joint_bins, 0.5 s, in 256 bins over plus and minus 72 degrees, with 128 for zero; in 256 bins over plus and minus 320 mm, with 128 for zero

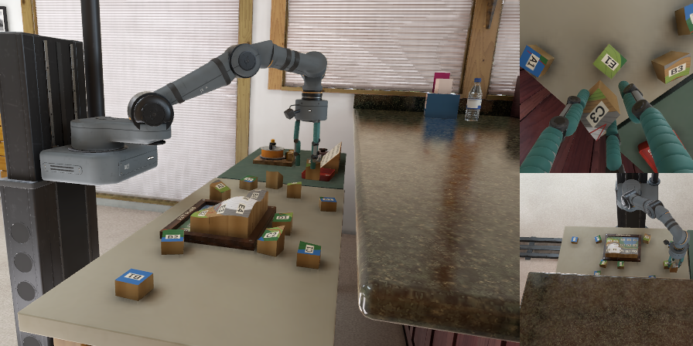R joints -1 -36 53 46 -29 95 -83, 610 298 109, 1 1 -100, -100 -2 -1, 52. Torso joints 676. Base. Camera 726 -951 361, -21 95 -23, 97 22 4

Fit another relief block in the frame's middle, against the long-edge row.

175 83 94 178 136 108 196 25 128 128 128 128
